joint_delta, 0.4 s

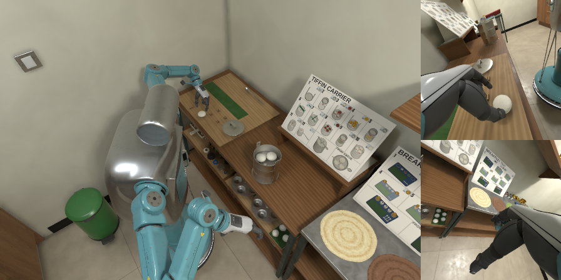R joints 63 74 -15 140 80 -102 53, 401 -313 1052, 0 0 -100, 100 0 0, 96, tips 15 -12 123, 21 106 124, 4 106 125. L joints 100 118 -114 81 138 -76 -82, 195 573 822, -18 -28 -94, -82 57 -2, 38, tips 15 -11 125, 15 -83 126, 6 -44 74. Torso joints 227. Base. Camera 389 -669 1947, -9 65 -75, 100 4 -9

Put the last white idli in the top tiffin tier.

Rt500500500i500500500 L513497461503502529481504t500503500i500497500m500500500 B500500500
